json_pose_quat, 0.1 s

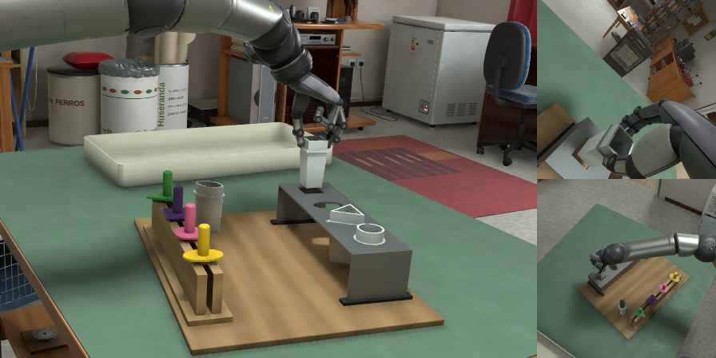R 655 47 163, -1 0 -100, 100 -2 -1, 29, tips 12 18 104, 20 59 105, 5 60 105, -9 36 47. Base. Camera 223 -959 432, 32 90 -30, 95 -32 6
{"arm": {"position": [0.655, 0.047, 0.163], "rotation": [0.002, -0.713, -0.701, 0.005], "gripper": 0.029, "thumb": [0.012, 0.018, 0.104], "index": [0.020, 0.059, 0.105], "middle": [0.005, 0.060, 0.105], "ring": [-0.009, 0.036, 0.047]}, "base": [0.000, 0.000, 0.000]}

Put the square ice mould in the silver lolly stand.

{"arm": {"position": [0.656, 0.048, 0.139], "rotation": [0.006, -0.719, -0.695, 0.007], "gripper": 0.014, "thumb": [0.014, 0.027, 0.102], "index": [0.019, 0.055, 0.105], "middle": [0.005, 0.056, 0.104]}}
